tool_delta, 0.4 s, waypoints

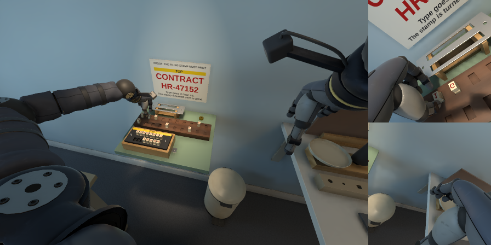R 227 224 217, 0 100 0, 52 0 85, 96, tips 15 -12 123, 21 106 124, 4 106 125, -13 107 122, -28 104 102. L -184 490 596, 1 100 0, -23 0 -97, 11, tips 15 -28 125, 15 -65 125, 6 -43 74, -10 -40 66, -22 -39 59. Camera 1352, 0 69 73, 100 0 0

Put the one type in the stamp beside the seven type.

R500500500 L500500516500500500491t500493500i500506500m500500500r500500500l500500500
